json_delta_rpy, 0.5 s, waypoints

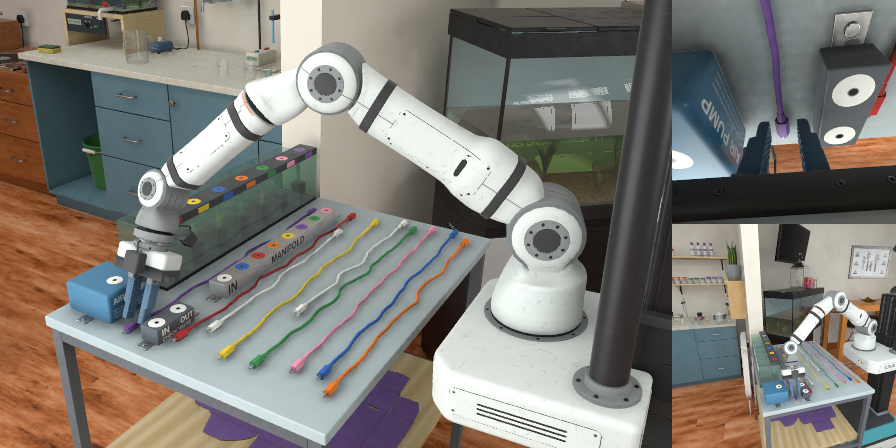R 732 280 28, 0 42 -91, -100 0 0, 26. Camera -60 984 671, 44 -79 -42, -87 -50 2

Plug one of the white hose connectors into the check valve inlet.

{"arm": {"position": {"x": 1.9, "y": 7.9, "z": -13.0}, "rotation": {"roll": 0.2, "pitch": 0.0, "yaw": 0.2}}}
